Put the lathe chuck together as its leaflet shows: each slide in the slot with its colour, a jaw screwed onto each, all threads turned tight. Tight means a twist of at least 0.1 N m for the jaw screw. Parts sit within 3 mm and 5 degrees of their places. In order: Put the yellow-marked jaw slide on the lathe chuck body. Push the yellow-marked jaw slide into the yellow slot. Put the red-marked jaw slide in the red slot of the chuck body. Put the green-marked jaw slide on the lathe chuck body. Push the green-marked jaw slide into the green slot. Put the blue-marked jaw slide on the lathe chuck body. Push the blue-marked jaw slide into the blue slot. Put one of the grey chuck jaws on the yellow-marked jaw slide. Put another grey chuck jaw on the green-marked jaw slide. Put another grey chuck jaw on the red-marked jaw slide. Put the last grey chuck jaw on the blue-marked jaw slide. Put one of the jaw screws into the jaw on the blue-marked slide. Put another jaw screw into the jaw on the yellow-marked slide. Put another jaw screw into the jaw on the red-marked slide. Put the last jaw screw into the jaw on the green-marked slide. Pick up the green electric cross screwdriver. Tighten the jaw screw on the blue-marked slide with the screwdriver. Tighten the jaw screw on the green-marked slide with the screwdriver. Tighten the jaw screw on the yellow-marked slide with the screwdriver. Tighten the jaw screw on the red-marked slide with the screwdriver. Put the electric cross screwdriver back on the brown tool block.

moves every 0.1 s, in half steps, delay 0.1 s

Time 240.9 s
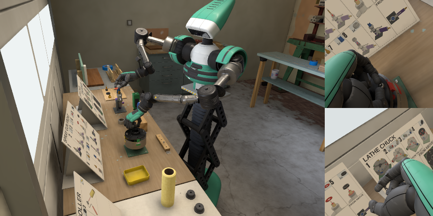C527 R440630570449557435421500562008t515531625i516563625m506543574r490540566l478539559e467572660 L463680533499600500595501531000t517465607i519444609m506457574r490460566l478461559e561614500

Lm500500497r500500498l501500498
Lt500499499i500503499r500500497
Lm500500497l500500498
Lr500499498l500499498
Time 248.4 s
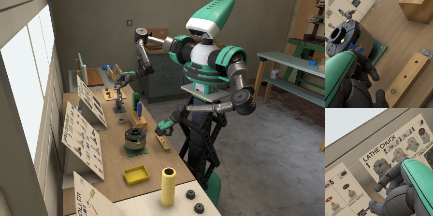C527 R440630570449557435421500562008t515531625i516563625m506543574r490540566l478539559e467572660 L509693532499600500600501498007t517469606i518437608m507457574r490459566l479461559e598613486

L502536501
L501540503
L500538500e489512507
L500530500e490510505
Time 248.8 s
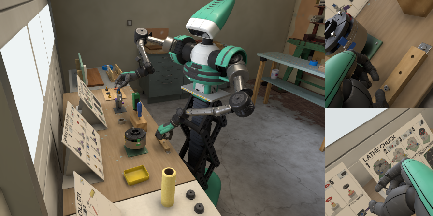C527 R440630570449557435421500562008t515531625i516563625m506543574r490540566l478539559e467572660 L509700532500600500600500498007t517469606i518437608m507457574r490459566l479461559e597616487

L500518500
L502510501
hold
hold
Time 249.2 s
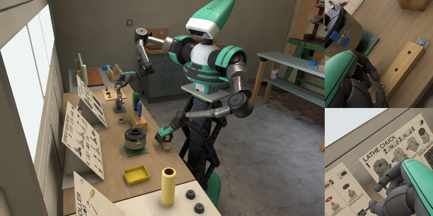C527 R440630570449557435421500562008t515531625i516563625m506543574r490540566l478539559e467572660 L509704532500600500600500498007t517469606i518437608m507457574r490459566l479461559e596618488

hold
L498500499t500495500i500505500
L496500499
Li500505500
Li500505500
Lt500499500i500505500
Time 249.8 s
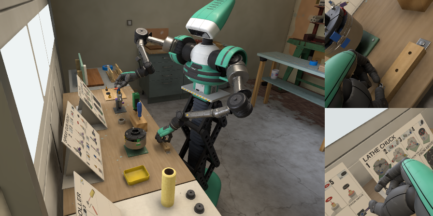C527 R440630570449557435421500562008t515531625i516563625m506543574r490540566l478539559e468572660 L509704532500600500600500498000t517464606i518442608m507457574r490459566l479461559e596618488

Lt500499500i501505500
Lt500501499i500501499
Lt500500498m500500498r500500498l500500498
Lt501497498i501502498m500500497r500500497
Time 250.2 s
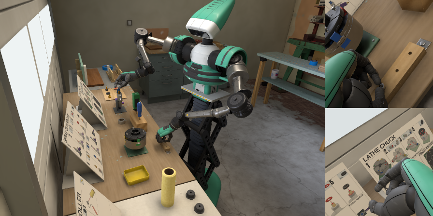C527 R440630570449557435421500562008t515531625i516563625m506543574r490540566l478539559e467572660 L509704532500600500600500498000t517465607i519445609m507457574r490459566l479461559e596618488

Lm500500497l500500498
Lm500500498r499500498l500499498
Lt500498500m500500498
L500496500r500500499
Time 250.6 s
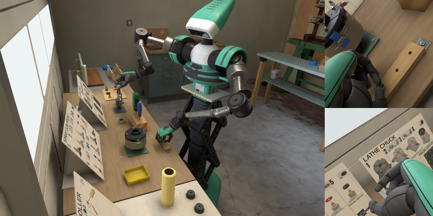C527 R440630569449557435421500562008t515531625i516563625m506543574r490540566l478539559e467572660 L509704532500600500600500498000t518465606i519445608m507456571r490459563l479460557e596618488

L499478497i500503499
L493454495
L482432490
L474420484
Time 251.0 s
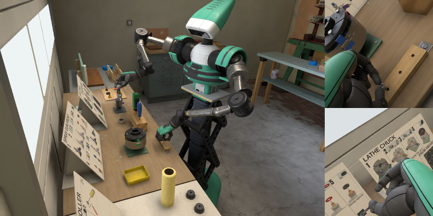C527 R440630570449557435421500562008t515531625i516563625m506543574r490540566l478539559e467572660 L508699532500600500600500498000t517465607i519445608m507456569r490459562l479460556e596615487

L461408478
L450402472e477444488
L435412462
L421432453
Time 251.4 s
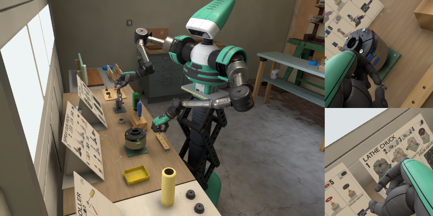C527 R440630570449557435421500562008t515531625i516563625m506543574r490540566l478539559e467572660 L501681527500600500600500498000t517465607i519446608m507457569r490459562l479460556e594606484

L410462448
L405484444t501497498
L414500449e437492518
L430504459e445498519
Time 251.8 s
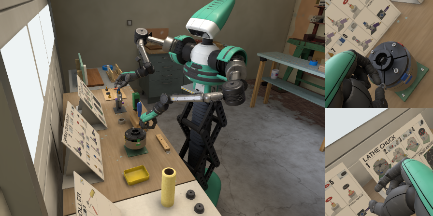C527 R440630570449557435421500562008t515531625i516563625m506543574r490540566l478539559e467572660 L483672517501600500600499497000t517465607i519446608m507457569r490459562l479460556e583601485

L452514473
L476526485
L492520493
L499508497
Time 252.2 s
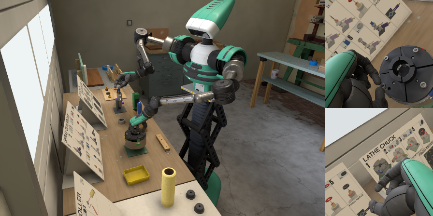C527 R440630570449557435421500562008t515531625i516563625m506543574r490540566l478539559e467572659 L472674511501600501600499497000t518465606i519445608m507457569r490459562l479460556e575602489

hold
hold
hold
L497504501
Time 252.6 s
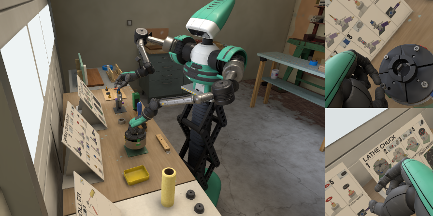C527 R440630570449557435421500562008t515531625i516563625m506543574r490540566l478539559e467572660 L472676511500600500600500497000t518465606i519445608m507457569r490459562l479460556e574602489

L497508503
L497510503
L498510499
L499508497
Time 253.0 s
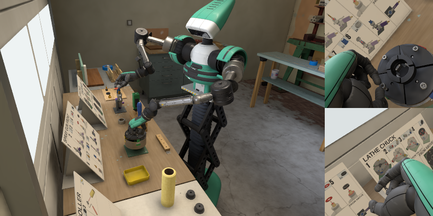C527 R440630570449557435421500562008t515531625i516563625m506543574r490540566l478539559e467572660 L471677511500600500600500497000t518465606i519445608m507457569r490459562l479460556e573603489

L499506497
L500506500
L500506500
L500504500
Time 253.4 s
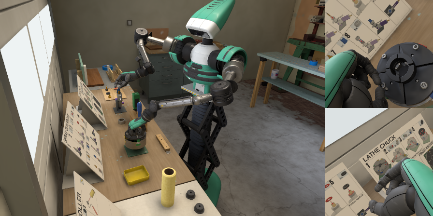C527 R440630570449557435421500562008t515531625i516563625m506543574r490540566l478539559e467572660 L471679511500600500600500498000t518465606i519445608m507457569r490459562l479460556e573604490

hold
hold
hold
hold
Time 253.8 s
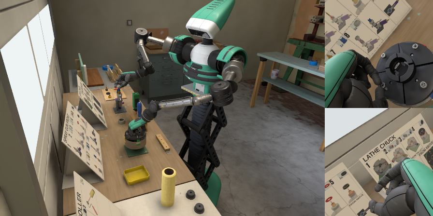C527 R440630570449557435421500562008t515531625i516563625m506543574r490540566l478539559e467572660 L471679511500600500600500498000t518465606i519445608m507457569r490459562l479460556e573604490

L502502501
L502504501
L502506501
hold
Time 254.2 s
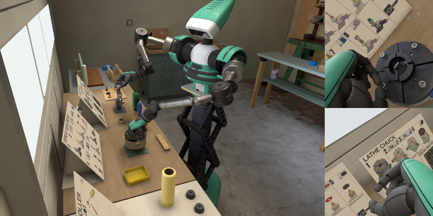C527 R440630570449557435421500562008t515531625i516563625m506543574r490540566l478539559e467572660 L471680511500600500600500498000t518465606i519445608m507457569r490459562l479460556e573604490

hold
L500500500
hold
hold
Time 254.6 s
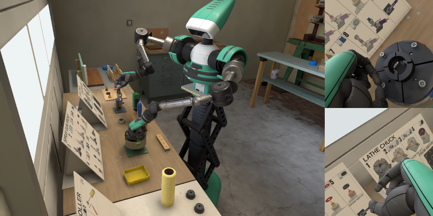C527 R440630570449557435421500562008t515531625i516563625m506543574r490540566l478539559e467572660 L471680511500600500600500498000t518465606i519445608m507457569r490459562l479460556e573605490

Lt500499500i500501500
Lt501500500i500501500
Lt500501500i500499500
Lt500502500i500498500
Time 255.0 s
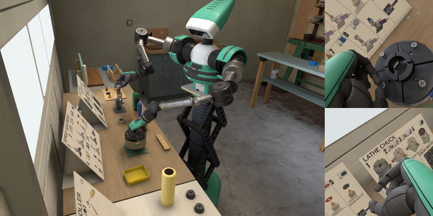C527 R440630570449557435421500562008t515531625i516563625m506543574r490540566l478539559e467572660 L471680511500600500600500498000t518465606i519446608m507457569r490459562l479460556e573605490

Lt500503500i500497500
Lt500504500i499493500m500500501r500500501l500500501
Li499493500m500500503r500500502l500500502
Lt500501500m500500504l500501502
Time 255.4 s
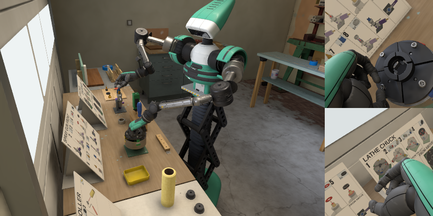C527 R440630570449557435421500562008t515531625i516563625m506543574r490540566l478539559e467572660 L471680511500600500600500498006t518469606i518440608m507457570r490459563l479460556e573605490

L500500500r500500502l500501502
Lm500500502r500500502
hold
Ll501500501
L500496500
L500494500
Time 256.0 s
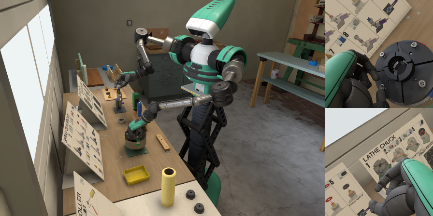C527 R440630570449557435421500562008t515531625i516563625m506543574r490540566l478539559e467572660 L471680511500600500600500498008t518470606i518437608m507457574r490459566l479461559e573605490

L500494500
hold
hold
hold
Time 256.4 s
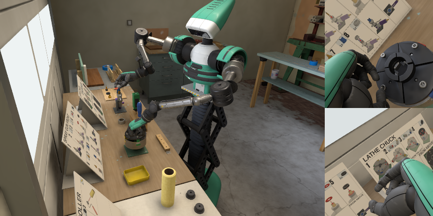C527 R440630570449557435421500562008t515531625i516563625m506543574r490540566l478539559e467572660 L471679511500600500600500498008t518470606i518437608m507457574r490459566l479461559e573604490

L500486500
L500472500
L500462500
L500464500
L500476500
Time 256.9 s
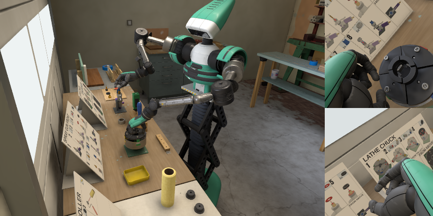C527 R440630570449557435421500562008t515531625i516563625m506543574r490540566l478539559e467572660 L471675511500600500600500498008t518470606i518437608m507457574r490459566l479461559e574602489

L500490500
hold
hold
hold
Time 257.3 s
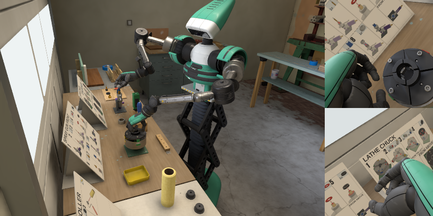C527 R440630570449557435421500562008t515531625i516563625m506543574r490540566l478539559e467572660 L471672511500600500600500497008t518470606i518437608m507457574r490459566l479461559e574601489

Lt500503505i499496506
Lt500514514i497483515
Lt501526517i497468515
Lt499534511i499466507
Lt497528503
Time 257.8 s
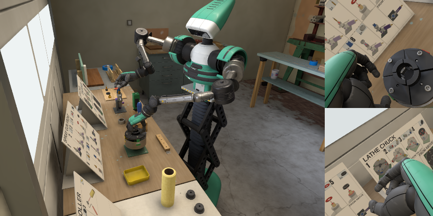C527 R440630570449557435421500562008t515531625i516563625m506543574r490540566l478539559e467572660 L471672511500600500600500497032t518484620i515417624m507457574r490459566l479461559e574601489

Li501491499
hold
hold
L514482513500508500500t500494501i500502501e506484494
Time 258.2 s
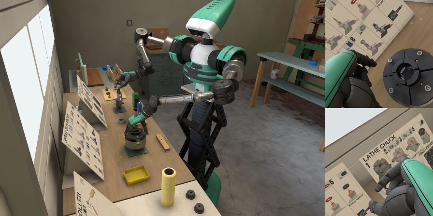C527 R440630570449557435421500562008t515531625i516563625m506543574r490540566l478539559e467572660 L471672511500600500600500497070t515511623i516395624m507457574r490459566l479461559e574601489

L531466528500516500500t500488501i500507501
L551462543500522500500t499485501i499512501
L566474555501528498500t499488500i499513500
L569502558501530498500t500488500i500511500
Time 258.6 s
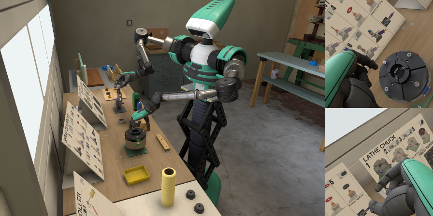C527 R440630569449557435421500562008t515531625i516563625m506543574r490540566l478539559e467572660 L477667516500600500599500488054t515500625i515404626m507457574r490459566l479461559e579598486

L562532553501530498500t500488500i500511500
L548548540501526498500t500487500i500511500
L533544528502520501500t500490500i500511500e509508499
L516526514t500491500i500512500e504504499
